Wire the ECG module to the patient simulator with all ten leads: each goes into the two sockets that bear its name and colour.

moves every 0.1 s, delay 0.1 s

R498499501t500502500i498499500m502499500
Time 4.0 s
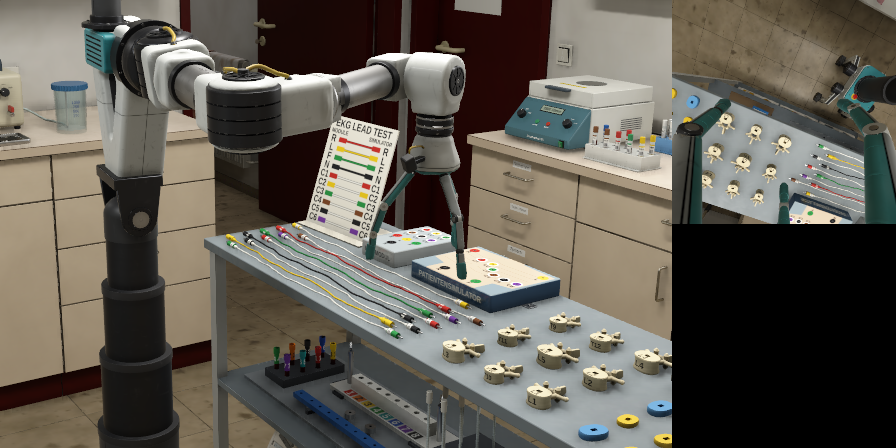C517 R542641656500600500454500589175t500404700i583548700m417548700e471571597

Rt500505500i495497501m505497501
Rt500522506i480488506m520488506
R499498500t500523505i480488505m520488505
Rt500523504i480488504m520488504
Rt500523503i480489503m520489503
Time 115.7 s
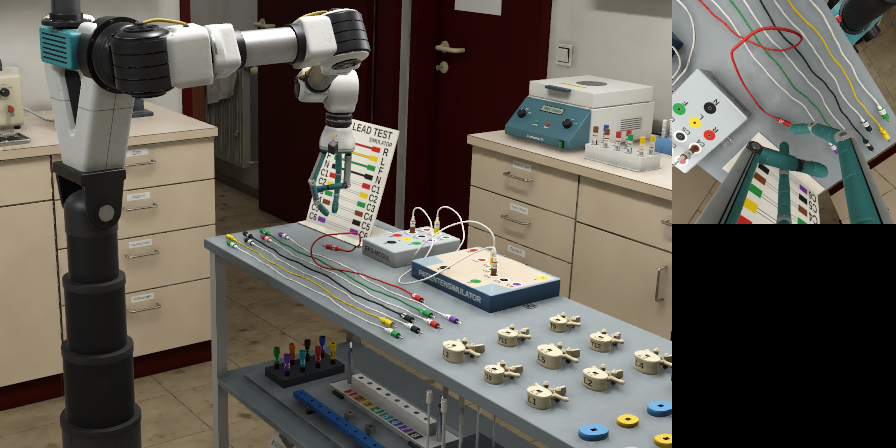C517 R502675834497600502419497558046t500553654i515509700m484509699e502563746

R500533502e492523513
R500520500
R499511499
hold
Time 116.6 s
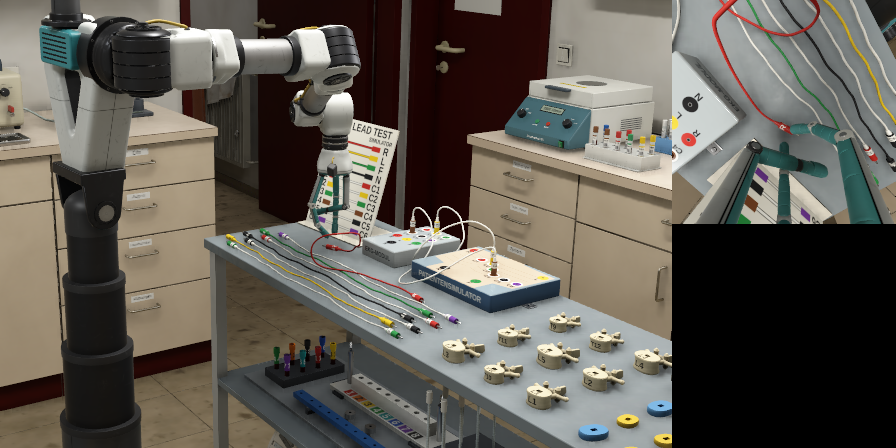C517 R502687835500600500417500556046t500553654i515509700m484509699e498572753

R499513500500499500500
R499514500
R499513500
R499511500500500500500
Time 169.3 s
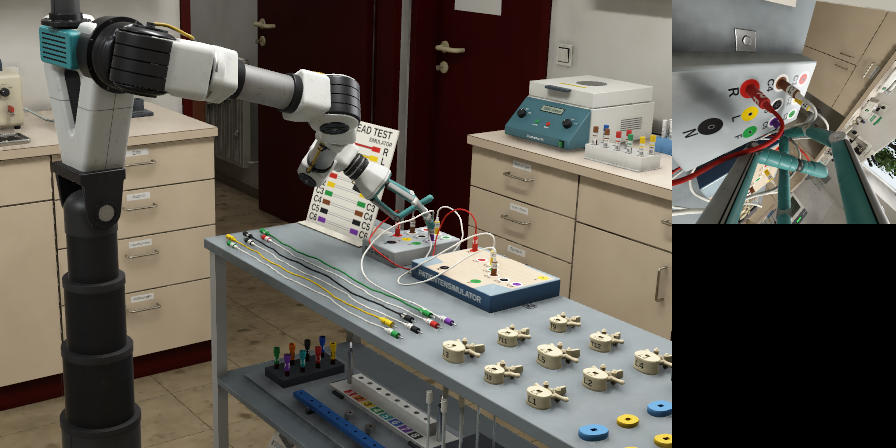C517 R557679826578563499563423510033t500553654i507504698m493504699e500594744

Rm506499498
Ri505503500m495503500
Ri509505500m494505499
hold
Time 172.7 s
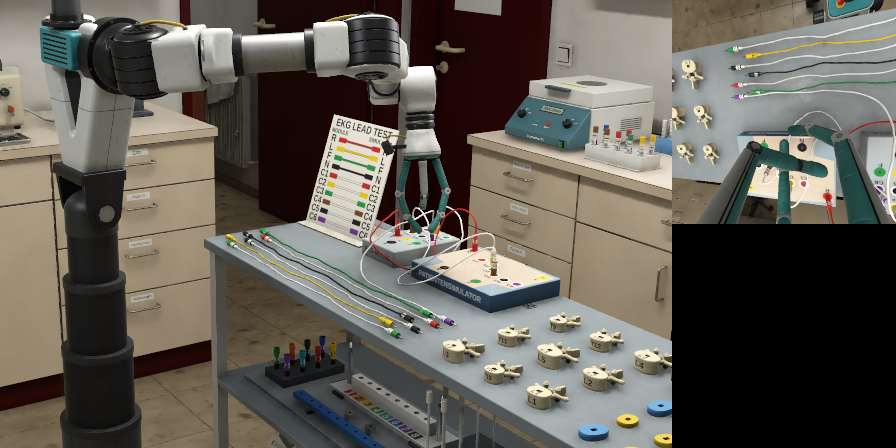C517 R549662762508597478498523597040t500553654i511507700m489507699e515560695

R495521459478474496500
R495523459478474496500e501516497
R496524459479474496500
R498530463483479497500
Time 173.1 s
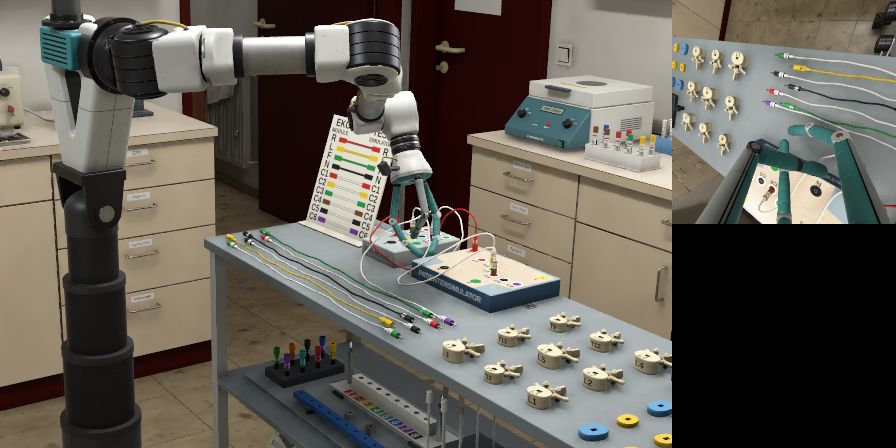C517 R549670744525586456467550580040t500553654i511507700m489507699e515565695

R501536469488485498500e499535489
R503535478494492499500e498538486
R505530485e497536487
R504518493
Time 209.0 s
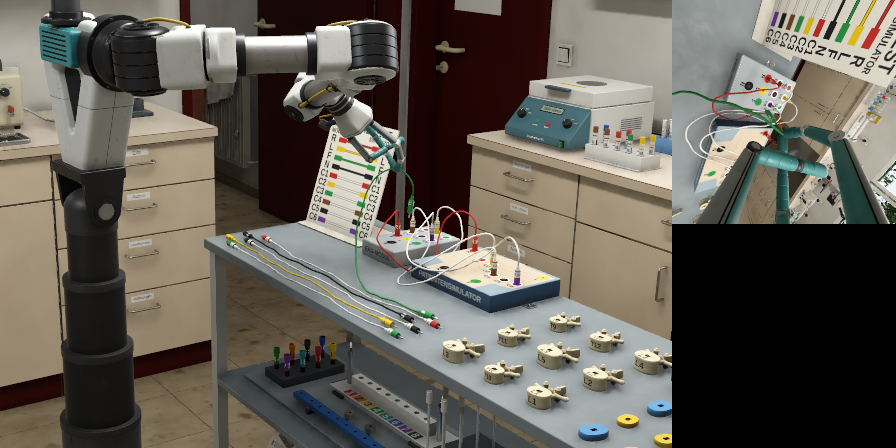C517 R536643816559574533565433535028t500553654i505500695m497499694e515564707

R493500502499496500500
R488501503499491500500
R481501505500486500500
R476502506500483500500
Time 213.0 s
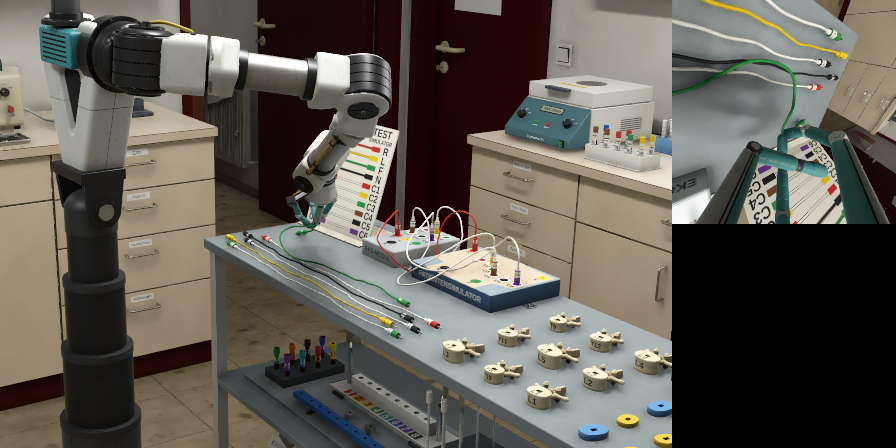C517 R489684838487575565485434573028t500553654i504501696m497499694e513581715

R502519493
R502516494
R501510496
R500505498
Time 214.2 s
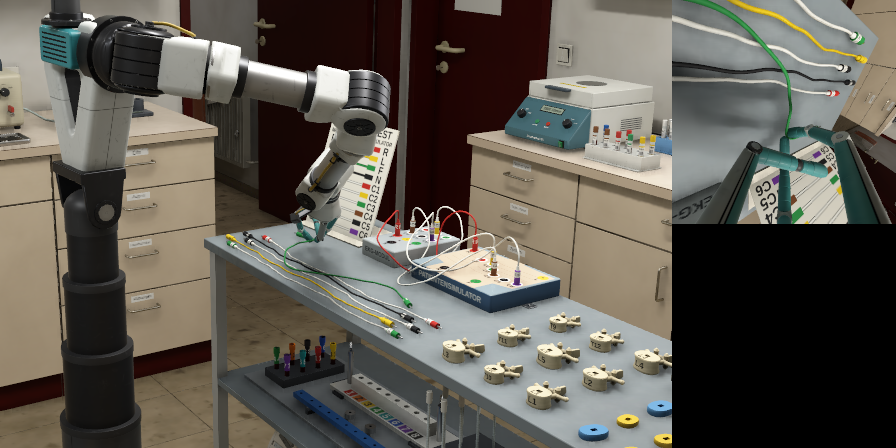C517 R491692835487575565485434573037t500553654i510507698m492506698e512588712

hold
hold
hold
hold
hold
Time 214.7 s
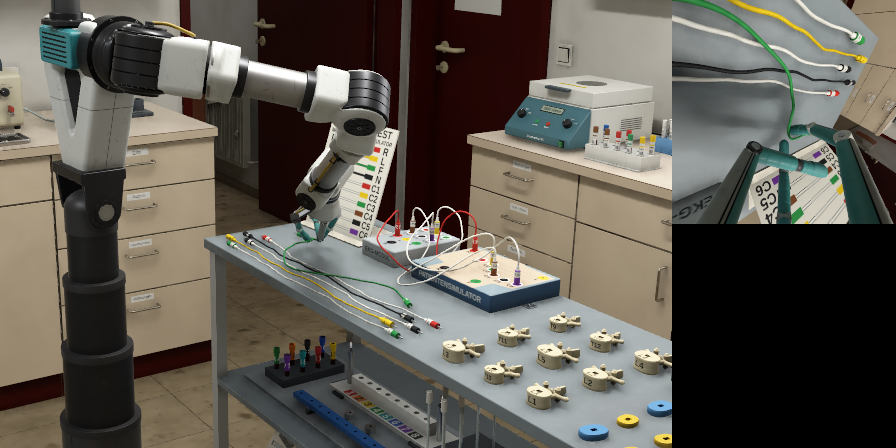C517 R491692835487575565485434573042t500553654i513508699m487507700e512588712

Ri510505501m491505500
hold
Ri510505500m491505500
Ri510506500m490505500
Ri510506500m490506500
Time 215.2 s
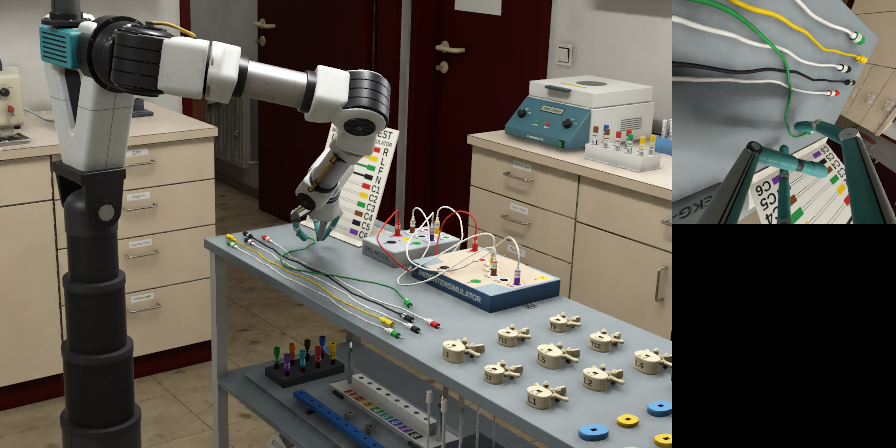C517 R491692835487575565485434573056t500553654i523513700m479512700e512588712

Ri509506500m490506500
hold
hold
hold
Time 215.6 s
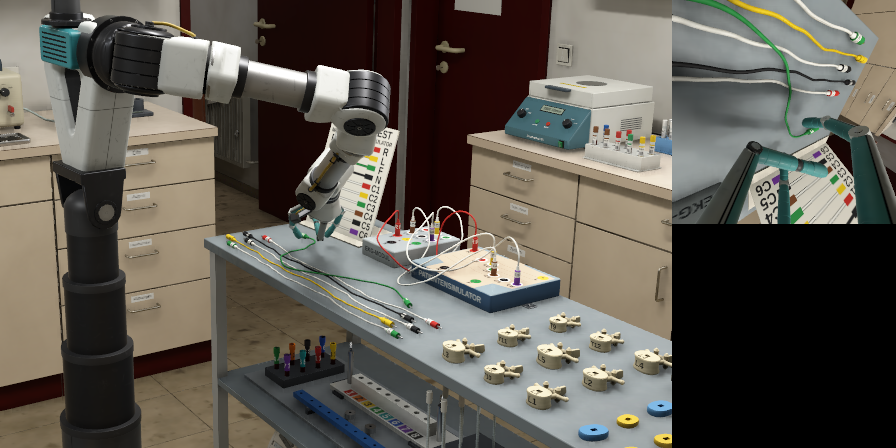C517 R491692835487575565485434573075t500553654i534520700m466520700e512588712

hold
R499483498
R499466495499502500500e506467494
R500446491499503500500
R500435489498504500500
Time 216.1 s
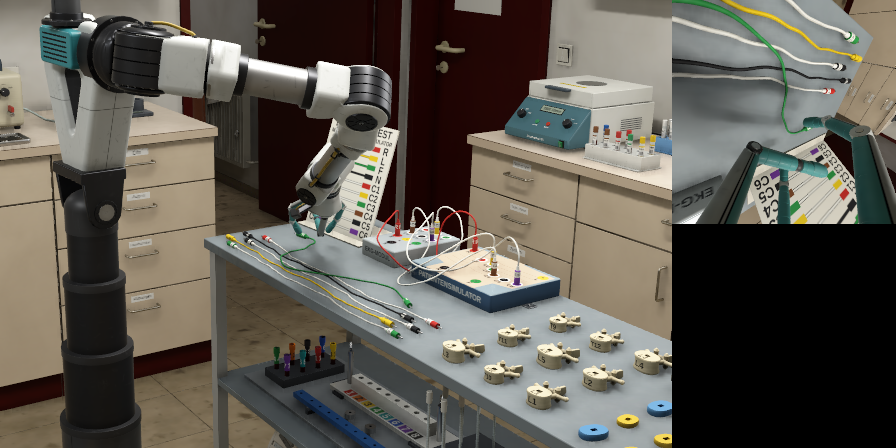C517 R491685834488575565486434574075t500553654i534520700m466520700e514579710

R501428489496507501500
R500429491493512502500e501451485
R498448497489518505500e500472493
R496471502486524509500e498484511
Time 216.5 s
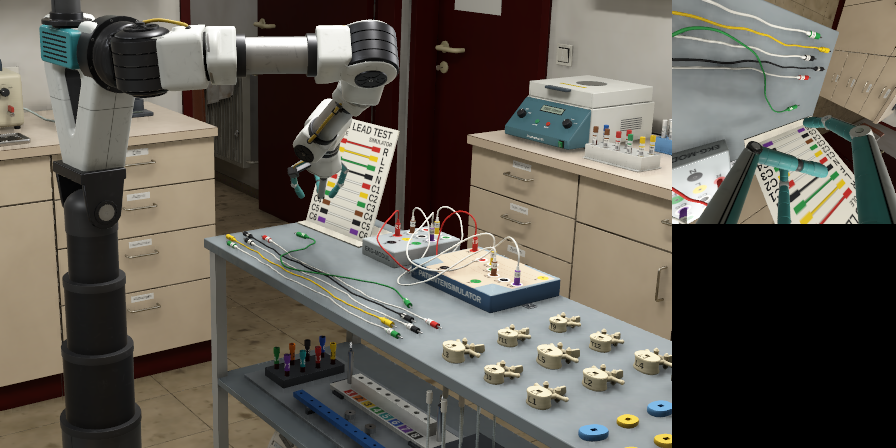C517 R493661830493578562495437578075t500553654i534520700m466520700e515562705

R496489508485527511500
R497495513485529511500
R497497513484529510500
R497497512484530510500
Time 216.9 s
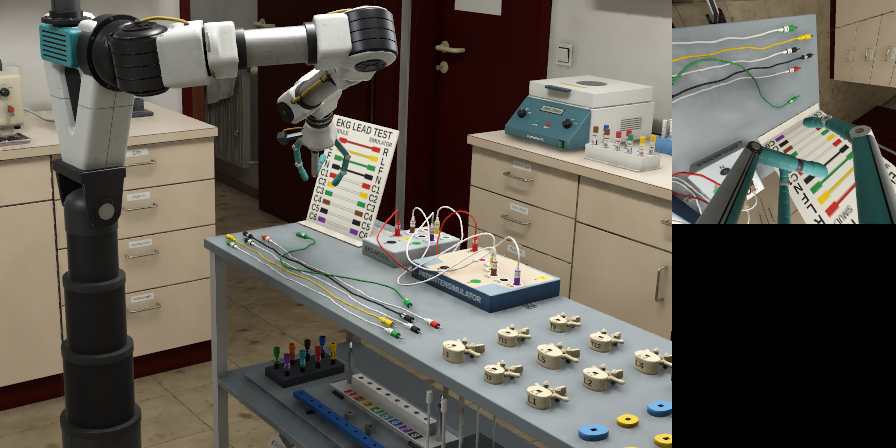C517 R493657832501588548530454584075t500553654i534520700m466520700e513557717

R498496512484530510500
R499497512485530511500e487490539
R499498512485529511500e486493538
R499498512485529511500e485496537
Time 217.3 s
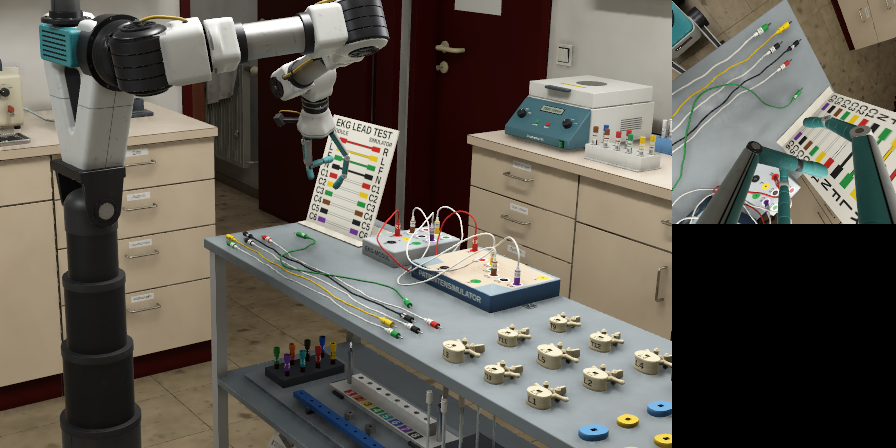C517 R493657835503595530564475573075t500553654i534520700m466520700e508553731

R500499512485529511500
R500499512486530512500
R501502511487530513500
R501503511489530513500
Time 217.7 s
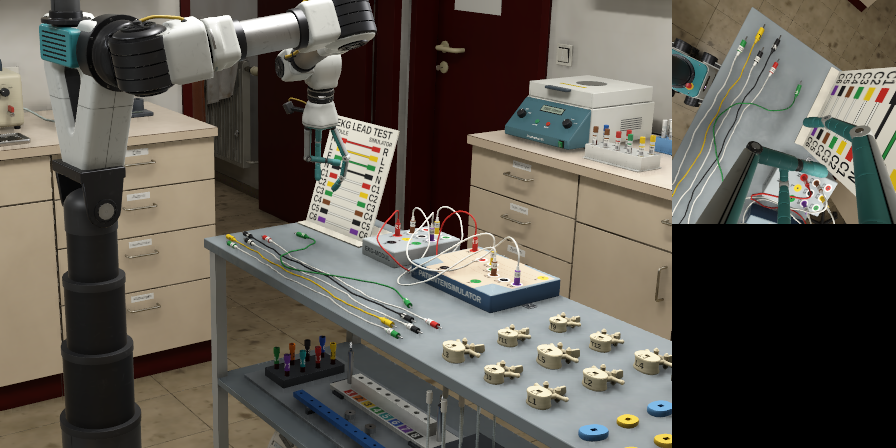C517 R493657837497599514586495551075t500553654i534520700m466520700e504554741

R502506510492530514500
R501508509494530515500e494517514
R502510509496530516500
R502512508498530516500
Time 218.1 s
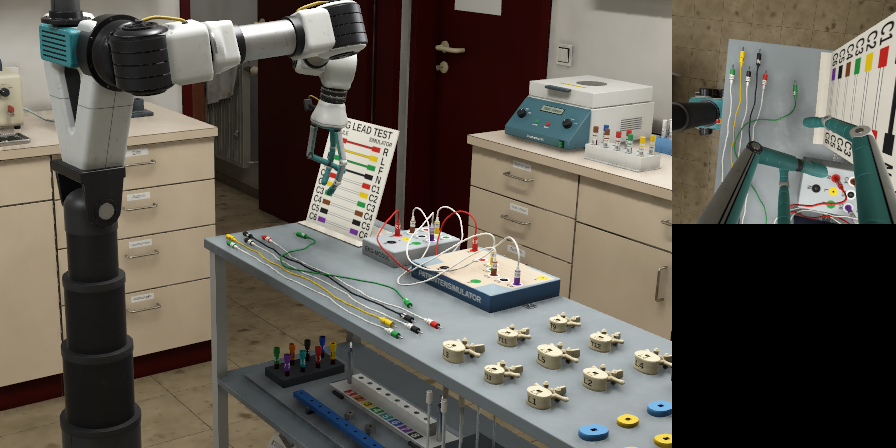C517 R493660841481598506598518511075t500553654i534520700m466520700e501561749

R502514507501530516500
R502516506503530516500
R502518505504530517500
R501519506505530517500e510523480
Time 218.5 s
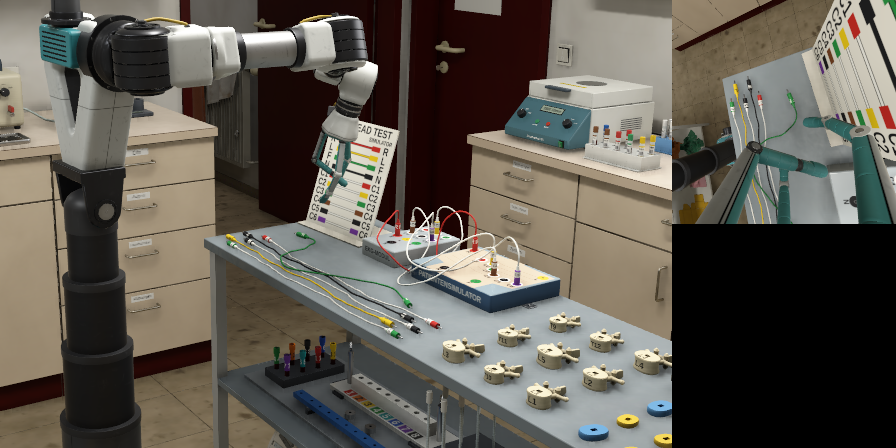C517 R493665844466592517590537476075t500553654i534520700m466520700e503569745

R501520506505531517500
R499521506505530516500
R496528508505525513500
R492536510504519510500
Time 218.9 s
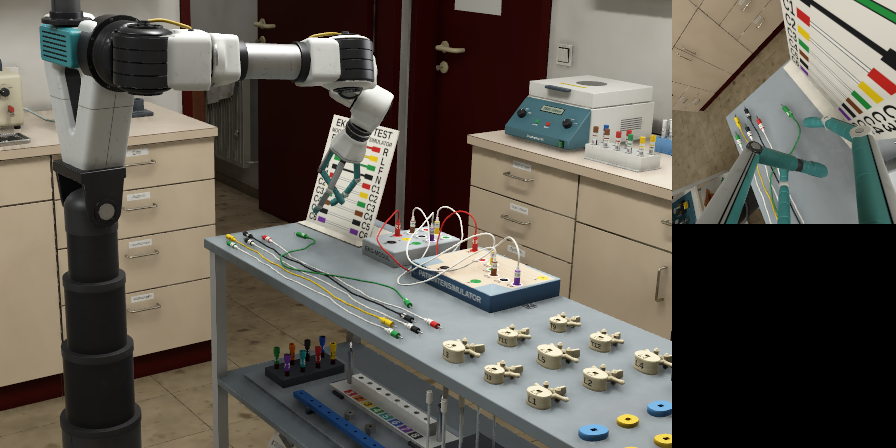C517 R493672848458583536566556450075t500553654i534520700m466520700e507577737

R490537510502511506500
R490531509
R493519506
R495510503
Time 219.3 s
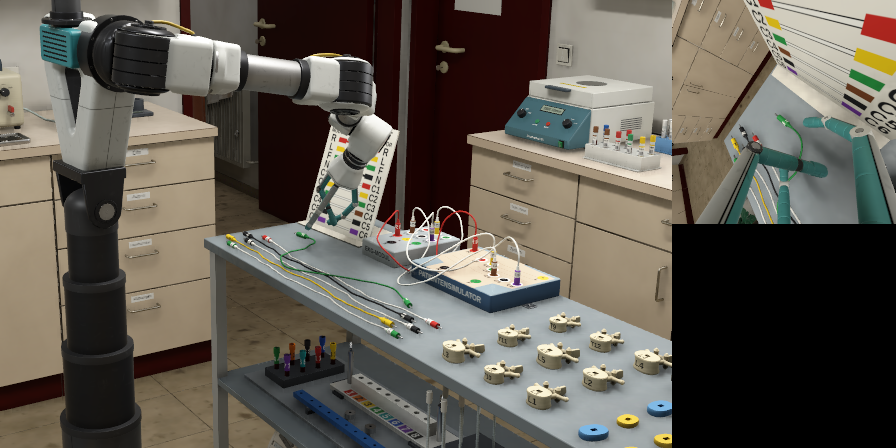C517 R490684852457579544554562443075t500553654i534520700m466520700e504586739

hold
hold
hold
Ri489493500m511494500
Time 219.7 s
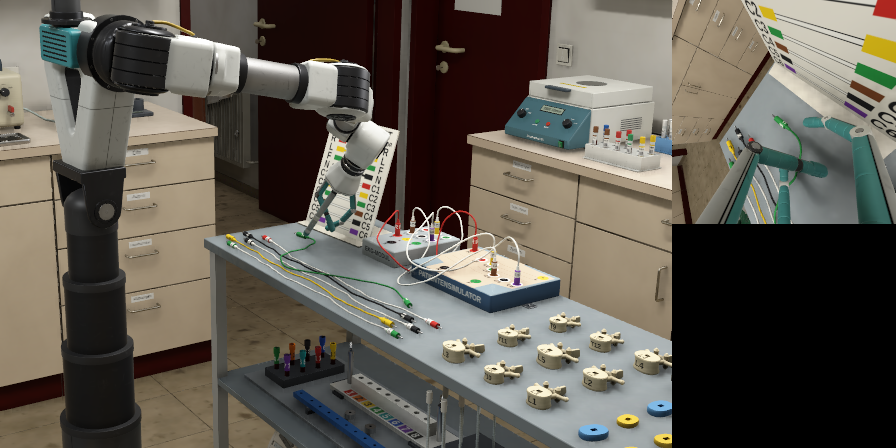C517 R490686852457579544555562443075t500553654i534520700m466520700e504587739

Ri491494501m509494501
Ri491495501m509494501
Ri491495500m510494500
Ri490494499m511494499
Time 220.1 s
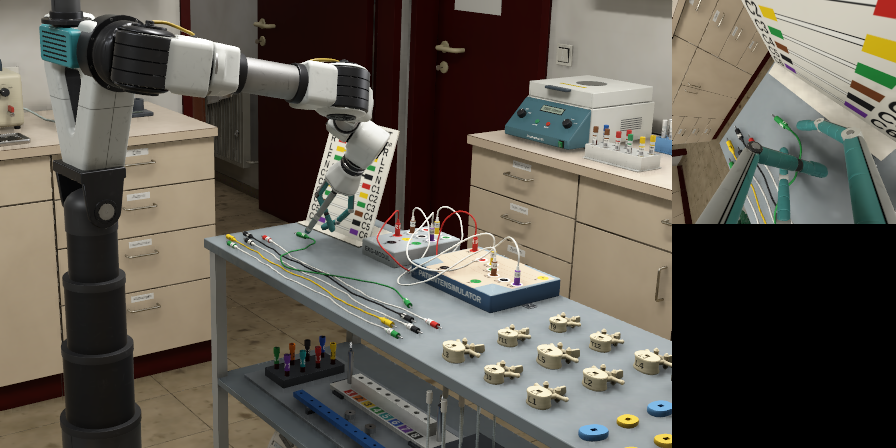C517 R490686852457579544555562443057t500553654i522513701m478512701e504587739

Ri490494499m511494499
Ri493496499m506497499
hold
hold
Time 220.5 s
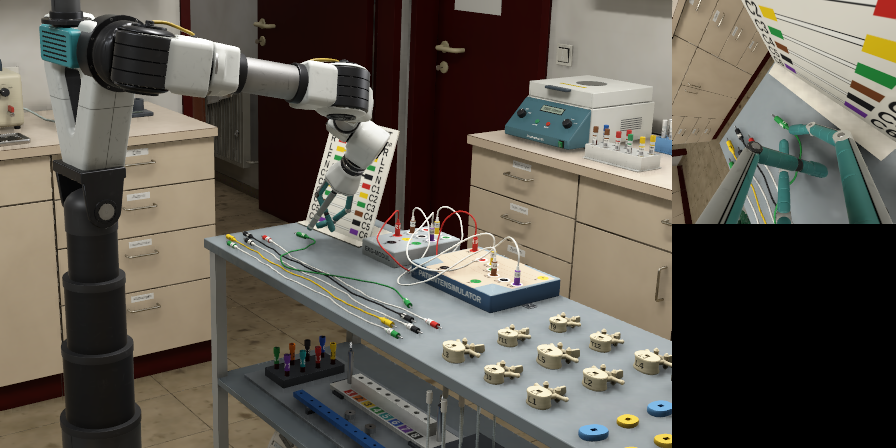C517 R490686852457579544555562443041t500553654i512507699m488507700e504587739

R496503503
R493507506
R490512509
R488514510e490509512
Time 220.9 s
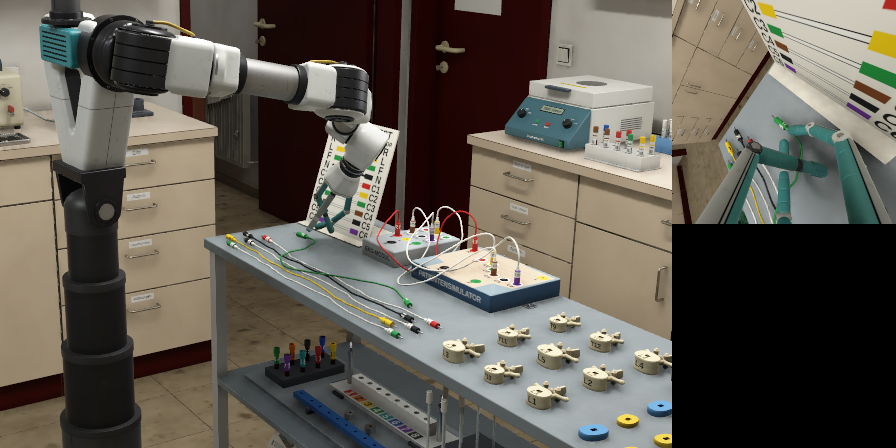C517 R489687853457579544555562443041t500553654i512507699m488507700e503588740

R490514508501501499500
R492511506
R494510503
R496508503500500500500
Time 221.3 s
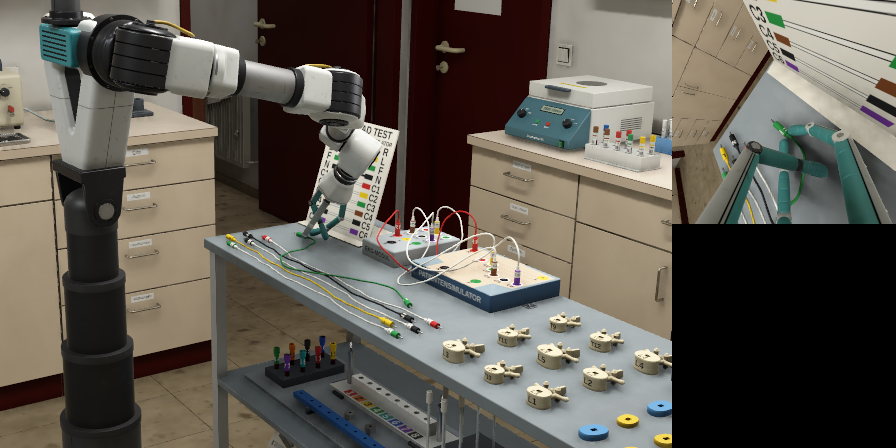C517 R486693856458579545555562443041t500553654i512507699m488507700e500591744

R497506502
hold
Ri500501501
Ri501502502m500503501
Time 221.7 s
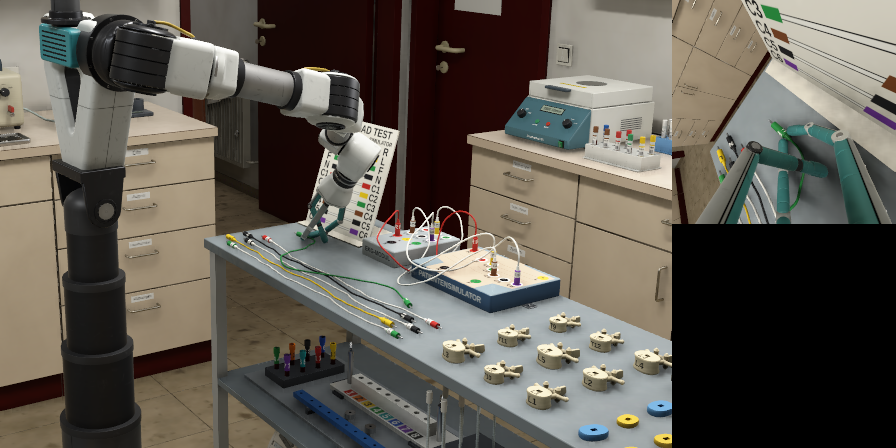C517 R486694857457579545555562443039t500553654i511505699m489505699e499592745

Ri501504503m500505502
Ri488495497m514496497
Ri485493494m516494494
Ri487495494m511495495
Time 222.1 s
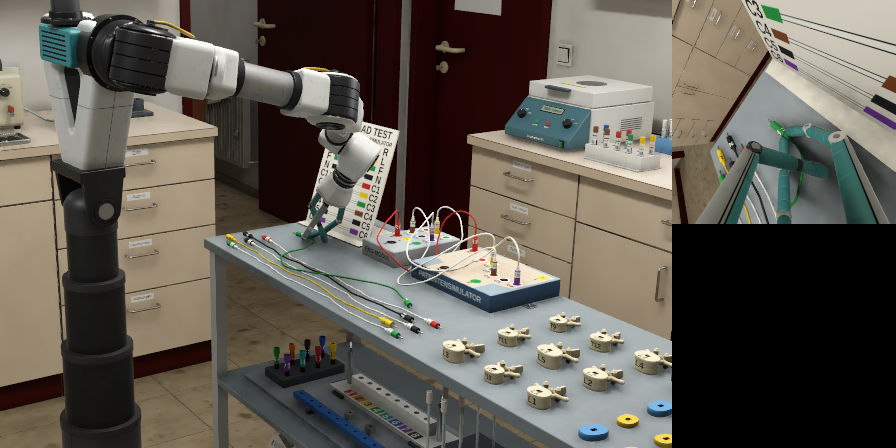C517 R485694857457579545555562443033t500553654i508502699m493503698e499593745

Ri489499496m509500497
Ri490501497m508502497
Rm509501497
hold
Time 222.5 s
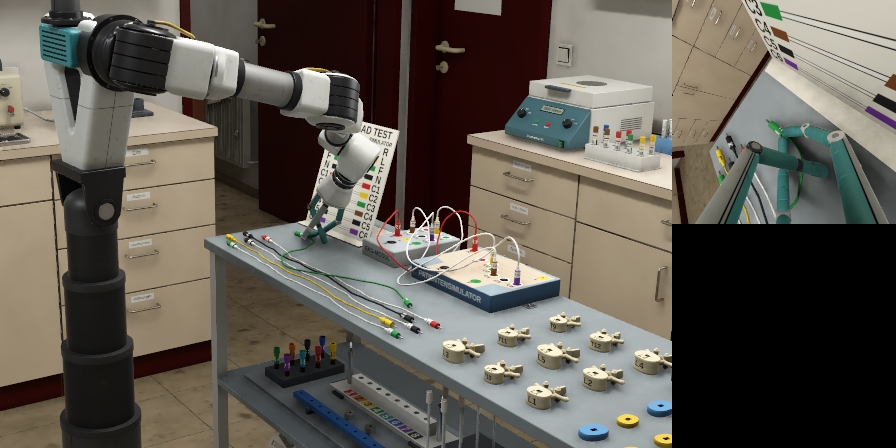C517 R485695857457579545555562443033t500553654i506502698m492503698e499593745

hold
hold
hold
R503485495498499498500
R509471489496498495500
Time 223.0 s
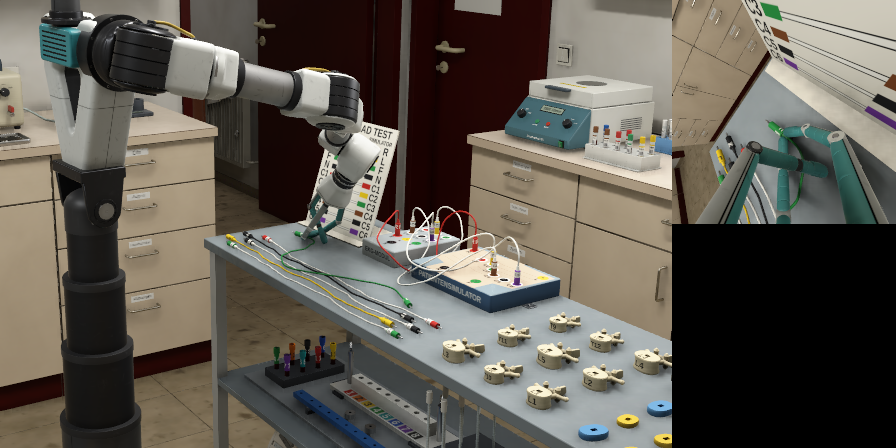C517 R485694856458579544555561443033t500553654i506502698m492503698e500592745

R517453483493496491500e514453494
R522446479490494488500e511445497
R526445479486492482500e503439507
R529451480484490478500e495442514
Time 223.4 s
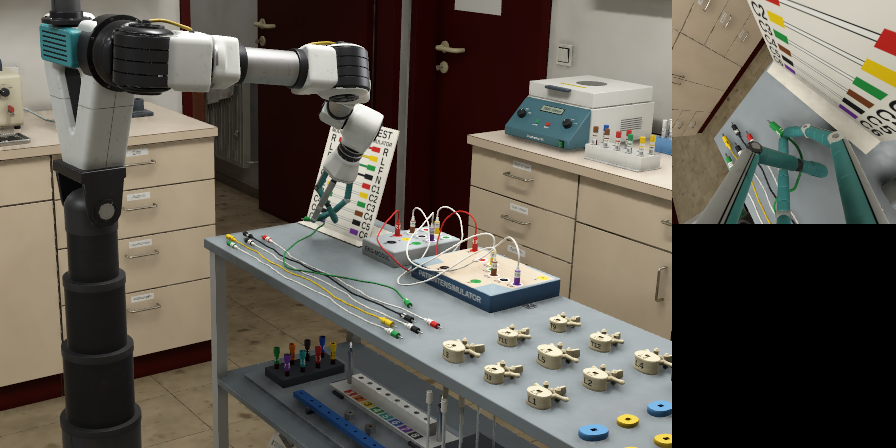C517 R494677849467588533566547441033t500553654i506502698m492503698e504573743

R531456482482489474500
R531460484482488473500
R531464484482488473500
R531467484483488473500
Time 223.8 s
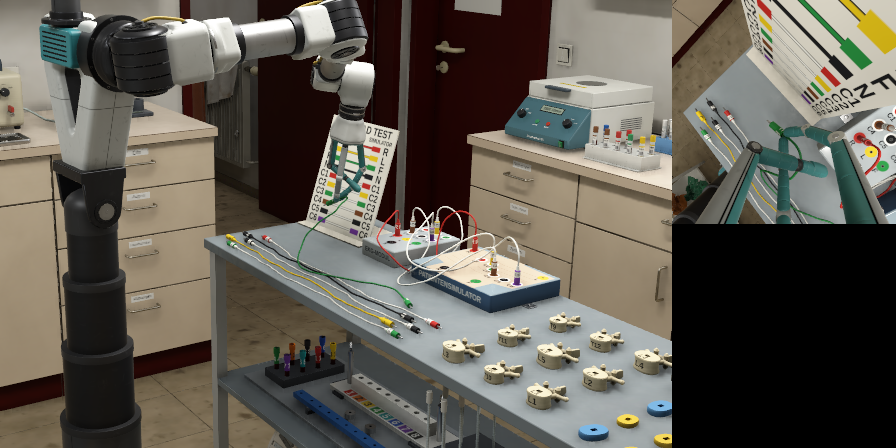C517 R507664841494599510583511446033t500553654i506502698m492503698e499555750

R532471483484489472500
R532476482484489471500e486484514
R533482480486489470500e494495507
R535488479487489470500e501507501
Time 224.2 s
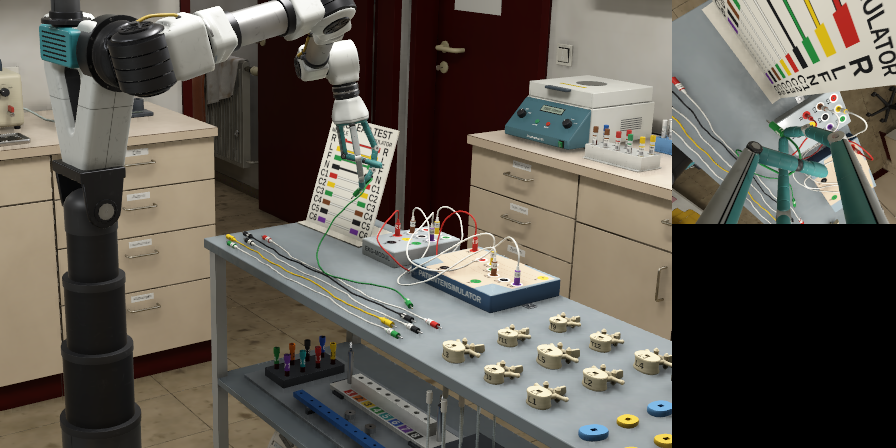C517 R520656835523597495587477457033t500553654i506502698m492503698e495548754

R537494478489488469500e506514496
R537499477490488469500e510521492
R537503477491488469500e512527490
R536507478492489470500e513536489
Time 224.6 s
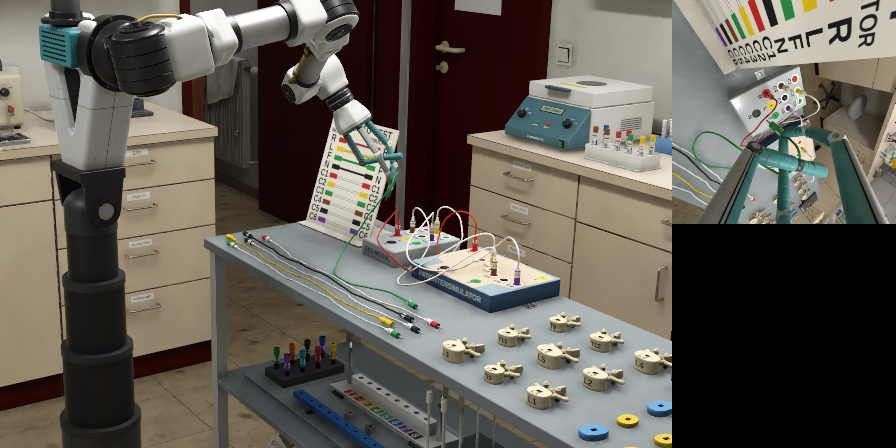C517 R536653826558581489577441475033t500553654i506502698m492503698e496551753

R528517482494491475500e511543491
R519527487496493482500
R510534494498496490500e506556491
R503537498e503558492
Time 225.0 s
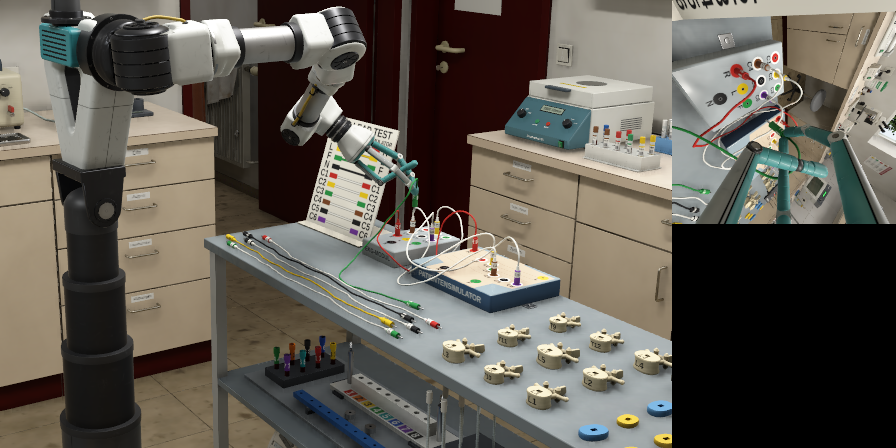C517 R548660821579560491559420487033t500553654i506502698m492503698e501568749

R500536498e501556491
R499529499e498543494
R498518500e498531494
R498509500e499521495
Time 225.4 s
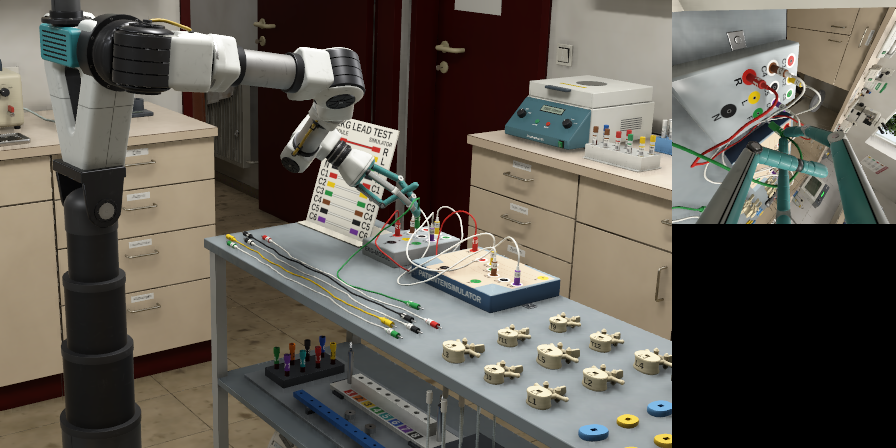C517 R548671820580559491558420488033t500553654i506502698m492503698e501585747

R499503500
hold
hold
hold
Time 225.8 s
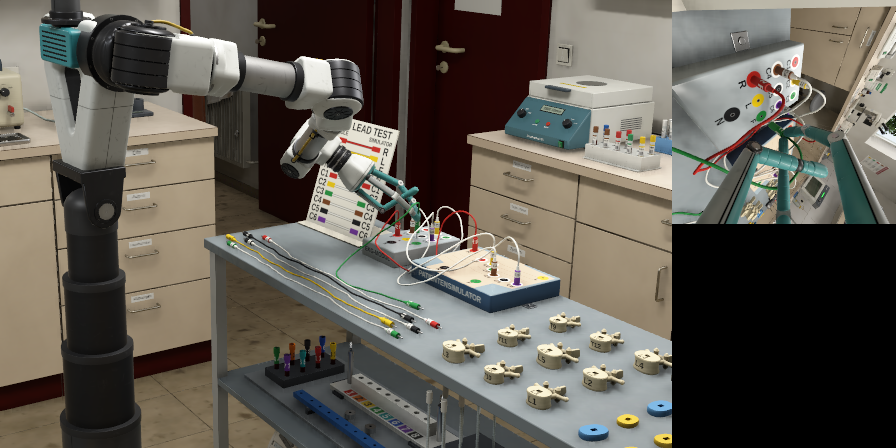C517 R548672820580559491558420488033t500553654i506502698m492503698e501587746

R497502501500500498500
R496506501
R496507501500500498500
R498506500
R499504500
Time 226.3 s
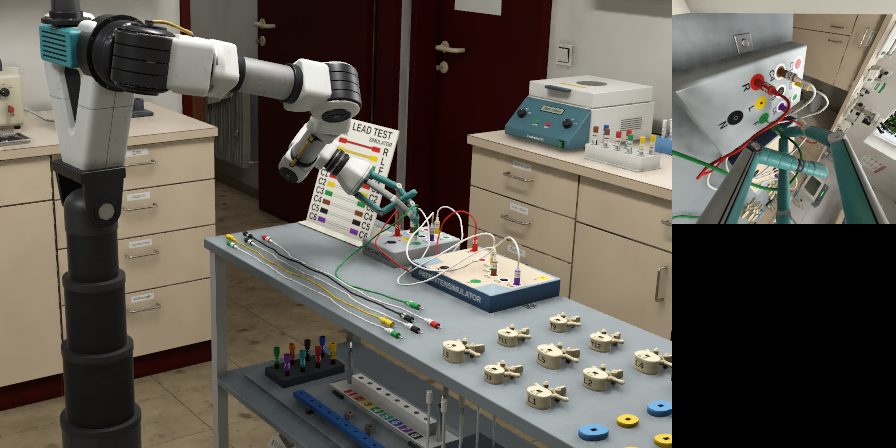C517 R547674821581558491557419488033t500553654i506502698m492503698e499589747

R499504500
R499504500
R498504500
hold
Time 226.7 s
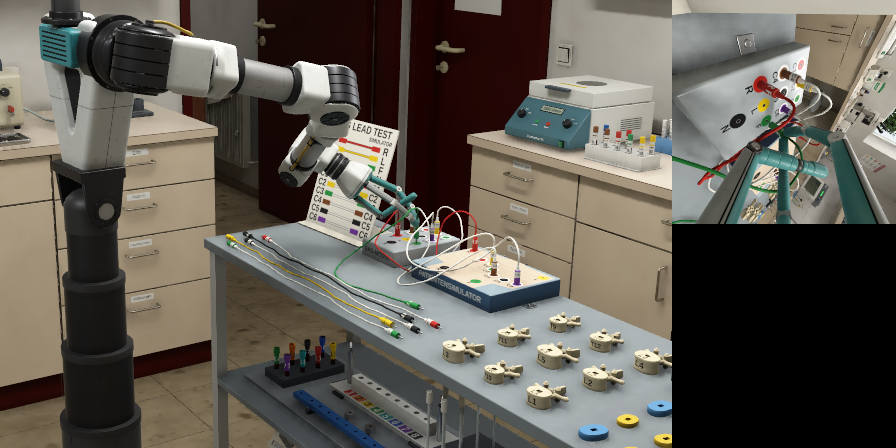C517 R548676820581557491556418488033t500553654i507503698m492504698e499591747

hold
hold
R498503500
R497507500
R496510500
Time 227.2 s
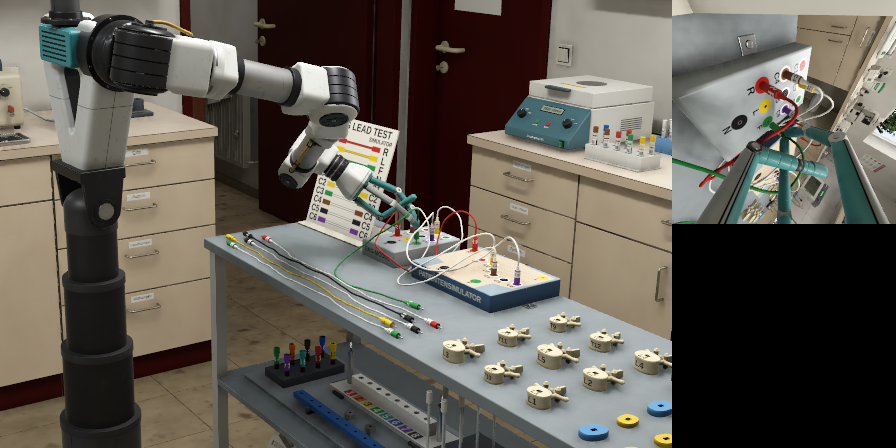C517 R548677820581557491556418487034t500553654i507504698m493505698e499591747

R496512501
R496512501
R496514500
R496515499i490492496m509492496
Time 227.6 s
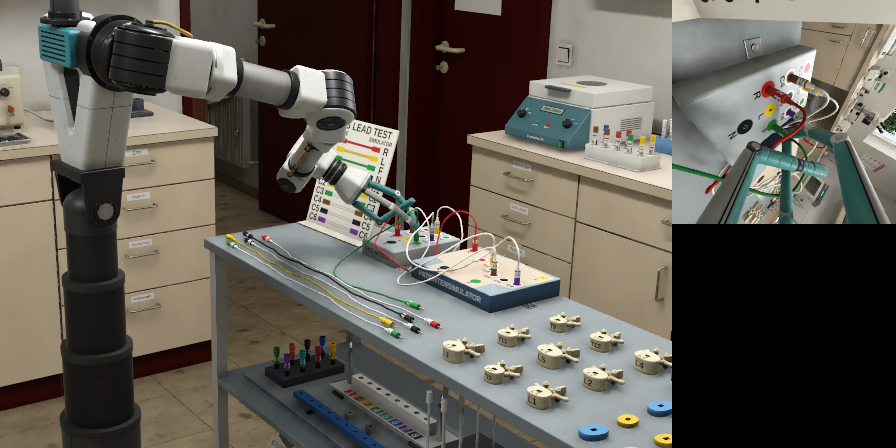C517 R547679821582557491556418487039t500553654i507509699m493511698e497594748

R497515499i490489496m508489496
R497514499i491487496e497513497
Ri490490496m509490497e498513496
R496510499
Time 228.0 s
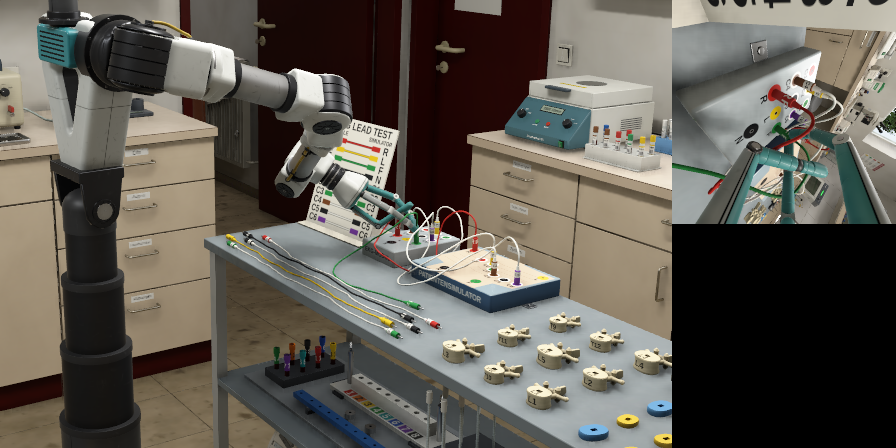C517 R546681821582556491555417487042t500553654i507512699m493513698e496597748

R497508499
R500503499
R502497498
R504492498
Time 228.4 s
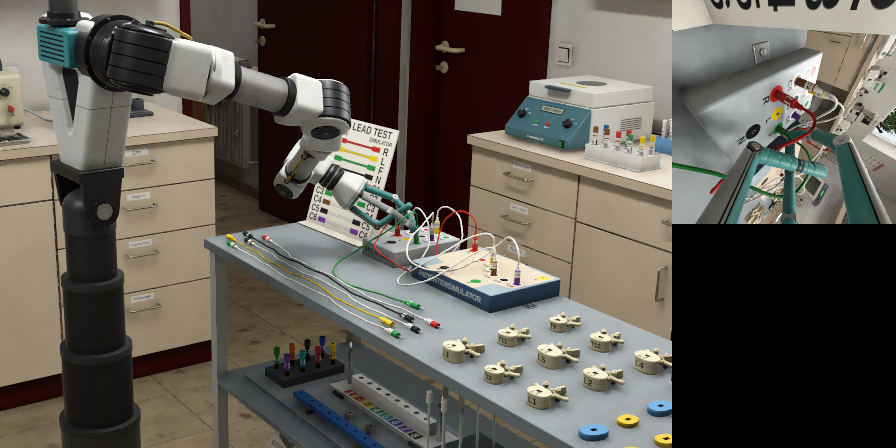C517 R546681821582556491555418487043t500553654i507513699m493514699e497597747

R505489498
R503491499i490496497m508495497
R501494500i492501498m508499498
Ri494503499m506500499
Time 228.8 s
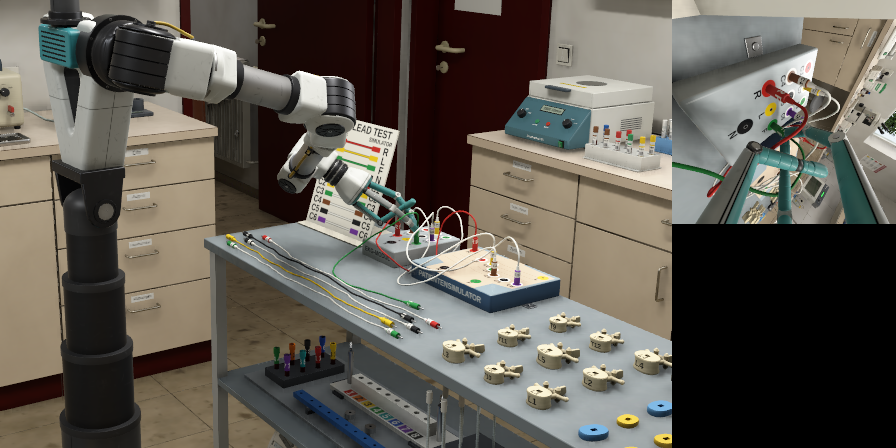C517 R547679820581558491557418488032t500553654i505503698m493505698e498595746

Ri495504499m506499498
Rm506498498
Ri507504500m495503500
Ri507503499m492506500
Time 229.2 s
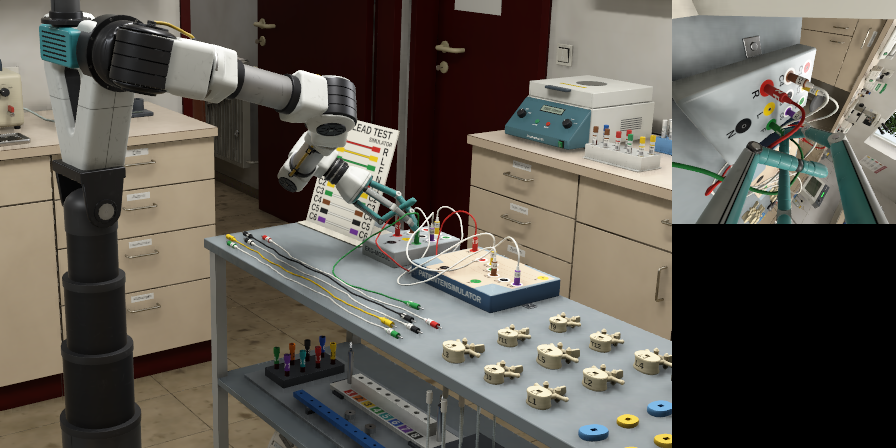C517 R547679821581558491557418488032t500553654i505504698m493504698e498595746

Ri507503499
Ri504502500
Ri501500502m501499501
Rm502497501
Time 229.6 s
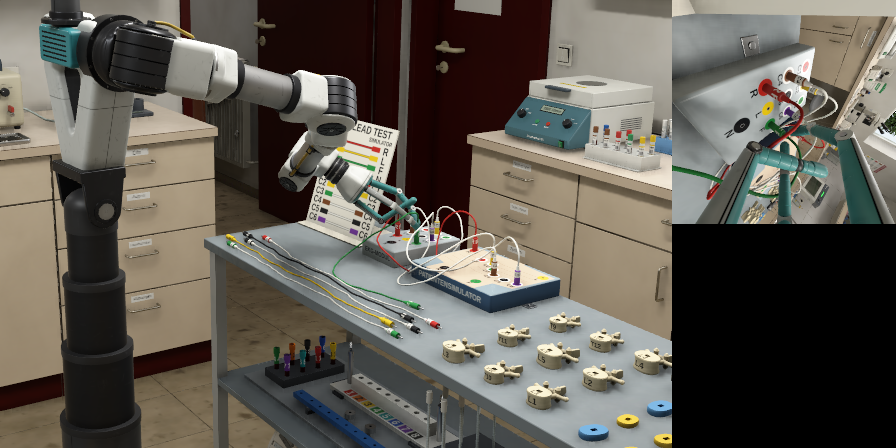C517 R548678821581558491556418488044t500553654i513508698m486509698e498595746

Ri498499502m503497501
Ri499499501
hold
hold
R489487501500499501500
